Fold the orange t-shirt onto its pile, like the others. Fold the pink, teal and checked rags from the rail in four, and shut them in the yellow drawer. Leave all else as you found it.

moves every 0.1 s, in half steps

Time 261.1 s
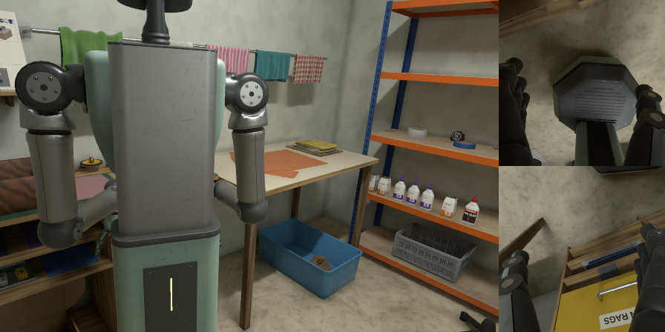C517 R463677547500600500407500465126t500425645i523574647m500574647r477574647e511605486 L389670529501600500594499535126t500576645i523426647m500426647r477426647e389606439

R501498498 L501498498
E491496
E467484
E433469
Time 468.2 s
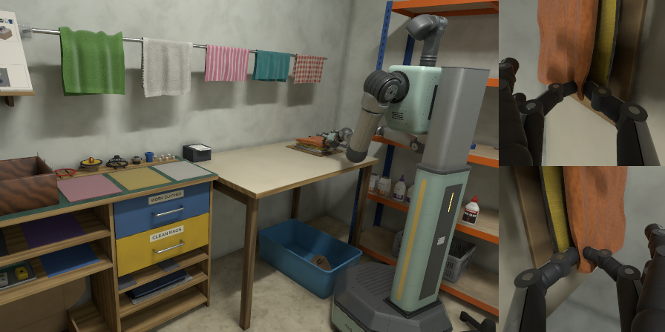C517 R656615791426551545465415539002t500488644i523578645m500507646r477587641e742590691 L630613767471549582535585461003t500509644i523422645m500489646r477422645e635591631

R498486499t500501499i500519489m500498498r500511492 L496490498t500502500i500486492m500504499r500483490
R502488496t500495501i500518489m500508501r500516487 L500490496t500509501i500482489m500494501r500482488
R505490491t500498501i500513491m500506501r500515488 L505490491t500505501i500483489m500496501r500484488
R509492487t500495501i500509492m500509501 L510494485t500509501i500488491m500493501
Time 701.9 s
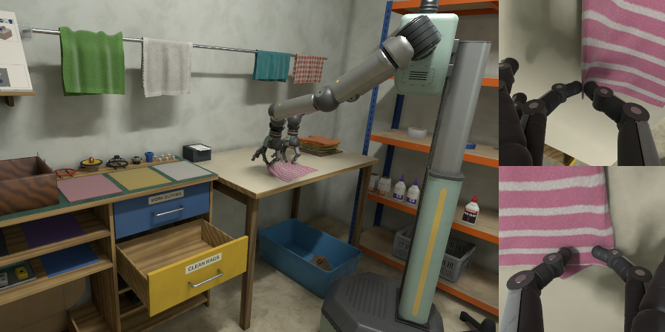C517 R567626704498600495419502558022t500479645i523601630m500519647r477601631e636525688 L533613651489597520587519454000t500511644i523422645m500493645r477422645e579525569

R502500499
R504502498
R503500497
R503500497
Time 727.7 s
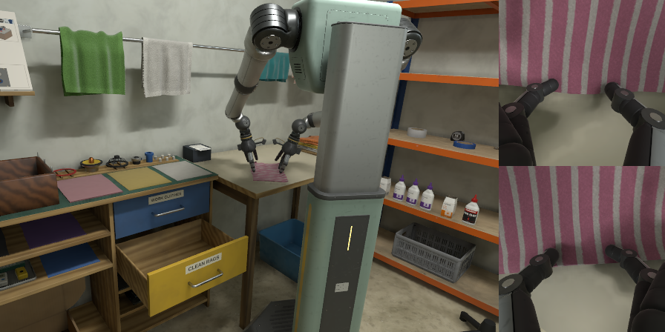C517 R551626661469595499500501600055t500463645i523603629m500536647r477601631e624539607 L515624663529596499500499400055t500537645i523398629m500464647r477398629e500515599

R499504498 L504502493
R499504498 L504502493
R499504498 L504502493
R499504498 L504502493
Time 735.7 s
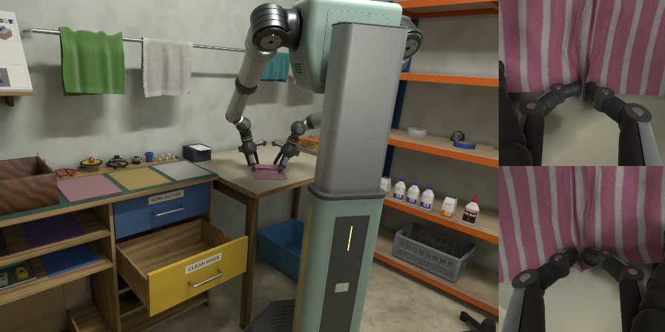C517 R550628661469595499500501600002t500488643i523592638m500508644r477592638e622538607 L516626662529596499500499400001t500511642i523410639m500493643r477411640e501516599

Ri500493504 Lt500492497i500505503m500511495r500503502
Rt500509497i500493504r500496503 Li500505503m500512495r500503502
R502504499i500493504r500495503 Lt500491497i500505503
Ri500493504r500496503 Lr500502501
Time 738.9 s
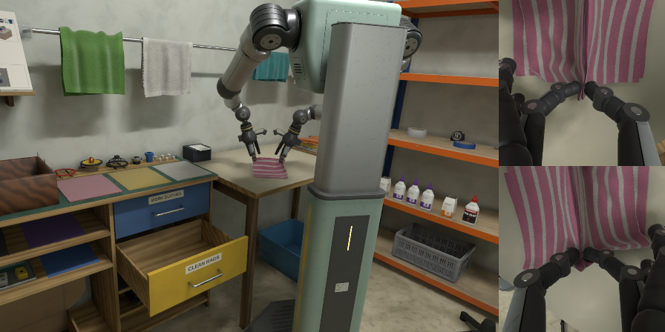C517 R550613661468595506504495600003t500488644i523580644m500509645r477581644e628541604 L516611662531595504497505400002t500511644i523420644m500492645r477420644e484521589

hold
hold
hold
R501492496502500500500 L501492496
R501484496t500504499i500499500m500494498r500499500 L503484497500502500500t500496499m500506498
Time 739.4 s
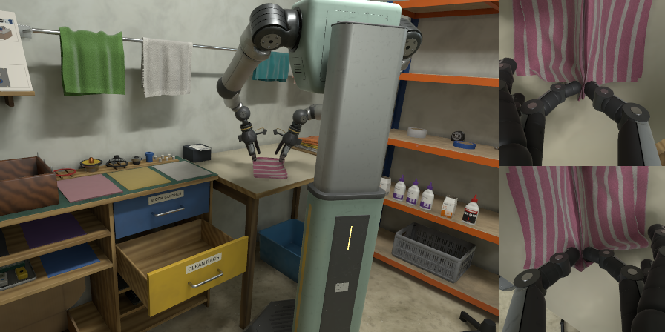C517 R550613661468595505504495600003t500488644i523580644m500509645r477581644e628541604 L516611662531595504497505400002t500511644i523420644m500492645r477420644e483521589

R501478496502500500500i500498501m500493498 L502478499502502500500i500501500r500501500
R500474498504500501500r500498500 L502474500504502499500
R500476498t500505498m500493497r500498501 L500476498t500495498i500502501r500501501
R501476496502500500500r500498501 L500478498
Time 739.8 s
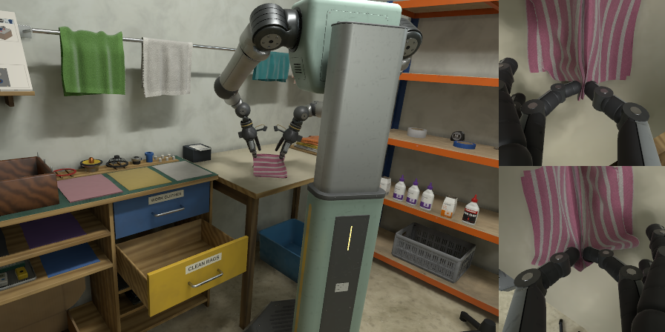C517 R550608661468594508504493600003t500488644i523579645m500509645r477579644e629541604 L516606662532595505496507400002t500511644i523421645m500492645r477421644e481521588

R500480498502502500500i500499500m500493497 L500480498502500500500r500501501
R502486499 L500486498
R500492498502500500500 L503492497
L502494499500502498500
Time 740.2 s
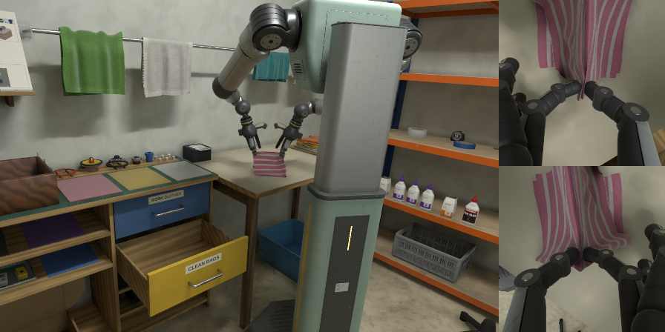C517 R550605661468594509505492600003t500488644i523578645m500509645r477578645e629541604 L516604662531595506496507400002t500511644i523422645m500492645r477422645e479520587

hold
L500498498500500500500
hold
hold
R502490499 L503492497502500500500
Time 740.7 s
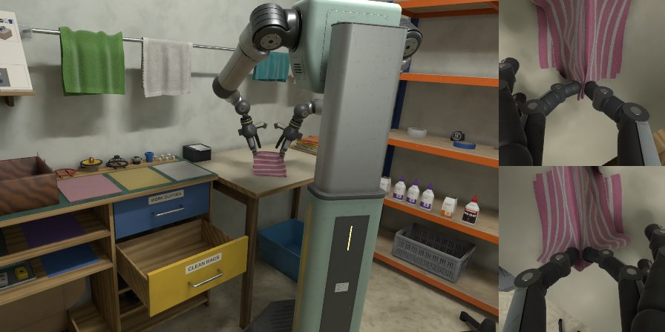C517 R550605661468594509504492600003t500488644i523578645m500509645r477578645e629542604 L516603662532595506495507400002t500511644i523422645m500492645r477422645e479520588

R502484499502500500500 L503484497
R502478499504498501500 L501478494504498501500
R502476499 L499474496
R502472499504498501500 L501474496504498499500
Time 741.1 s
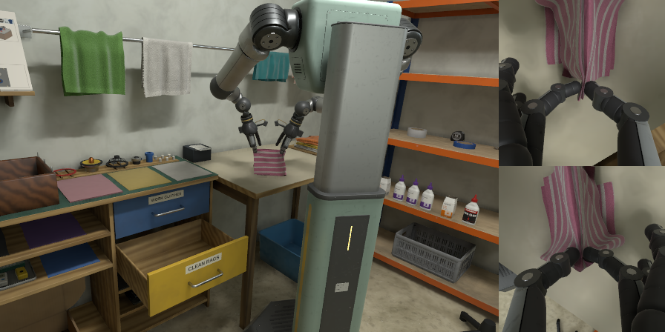C517 R550601661467594511504490599003t500488644i523578645m500509645r477578645e629541604 L516600662531595508496510401002t500511644i523422645m500492645r477422645e477521585

R502472499504498499500 L503474497504498499500
R502474499504498499500 L501474494504498499500e482490496
R500474500 L501472496504498499500e480486497
R502476500502498500500 L501474496e484486500
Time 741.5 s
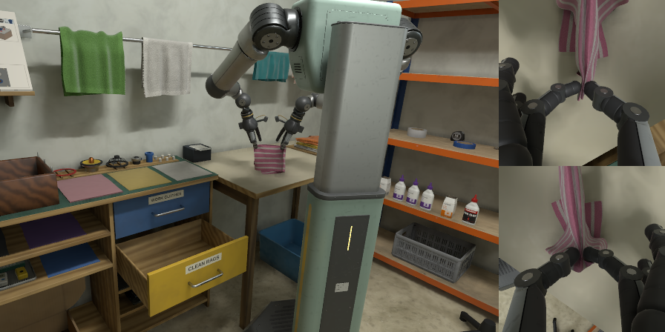C517 R550595661467594513502487599003t500488644i523578645m500509645r477578645e629541604 L516594662532594512498513401002t500511644i523422645m500492645r477422645e472520583

R502478500502498500500 L503478497502498500500e487488501
R502480499502500500500e504492511 L502482499e489490502
R502484499502500500500e507490512 L502486499502500500500e494490501
Re506492510 Le496494501
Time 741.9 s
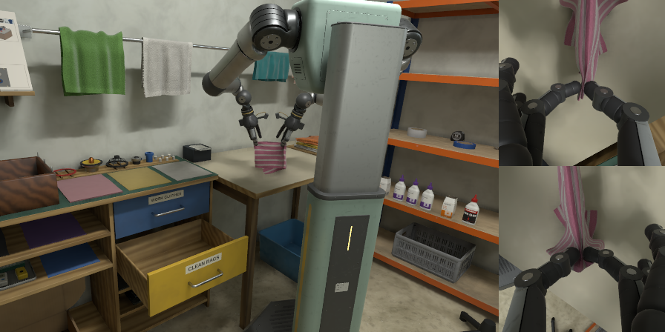C517 R550591661467593514502486599003t500488644i523578645m500509645r477578645e630540606 L517590662532594513499515401002t500511644i523422645m500492645r477422645e470518583

L501496496
hold
L500498498
hold
hold
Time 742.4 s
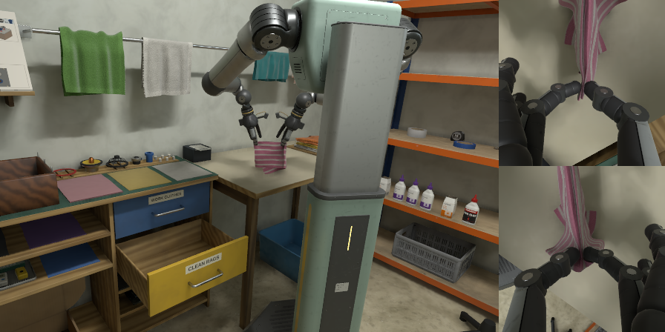C517 R550591661467593514502486599003t500488644i523578645m500509645r477578645e630539607 L516590662532594513499515401002t500511644i523422645m500492645r477422645e469518583

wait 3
Rt500504499i500506498m500495498r500505498
Rt500501500i500516491m500500499r500514492
Rt500496501i500519489m500505501r500519488
Rt500495501i500516489m500506501r500517488
Ri500512491r500512491
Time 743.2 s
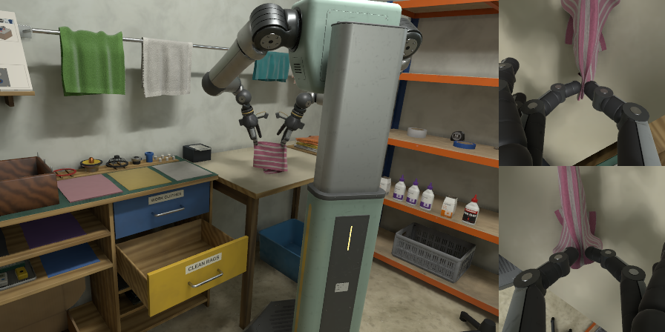C517 R550591661467593514502486599009t500486645i523597634m500512646r477595635e630539606 L517590662532594513499515401002t500511644i523422645m500492645r477422645e469518583

Ri500505495m500502501r500507494
Rt500496500m500504500
Rt500496500i500504497
Rm500503500
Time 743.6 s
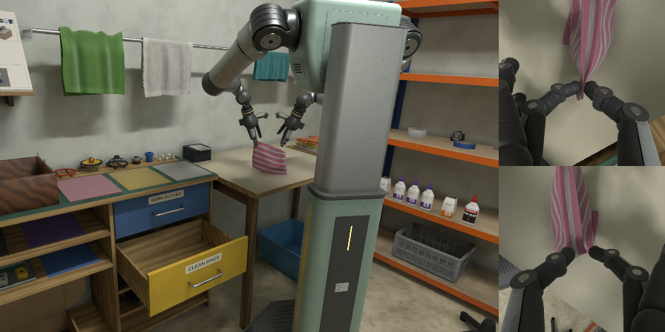C517 R550591661467593514502486599015t500483645i523599632m500516646r477602629e630539606 L517590662532594513499515401002t500511644i523422645m500492645r477422645e469518583

hold
Ri500501499
hold
hold
